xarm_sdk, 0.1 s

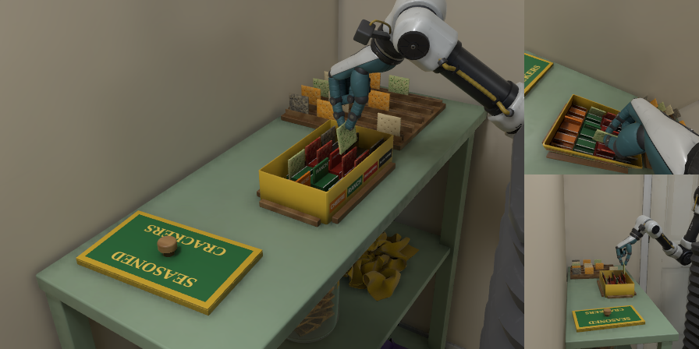R 406 -297 138, 5 16 -99, 89 -46 -3, 0, tips 15 38 124, 16 54 126, 7 45 63, -10 42 56, -22 42 51. Base. Camera 186 629 589, 33 -80 -50, -93 -35 -5
arm.set_servo_cartesian([406.3, -297.2, 137.7, -178.0, -9.7, 62.2])
arm.set_gripper_position(0)
arm.move_thumb(14.8, 38.4, 124.1)
arm.move_index(16.5, 53.8, 125.6)
arm.move_middle(6.5, 45.3, 62.7)
arm.move_ring(-10.4, 42.2, 56.1)
arm.move_little(-21.9, 41.6, 51.1)
base.move(0.0, 0.0, 0.0)

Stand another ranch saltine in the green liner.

arm.set_servo_cartesian([403.0, -269.7, 116.5, -177.5, -9.4, 66.6])
arm.move_thumb(16.8, 49.2, 120.0)
arm.move_index(18.3, 43.3, 121.1)
arm.move_middle(6.5, 44.5, 63.0)
arm.move_ring(-10.6, 42.4, 55.9)
arm.move_little(-21.2, 40.7, 51.5)
base.move(0.1, 0.1, 0.0)
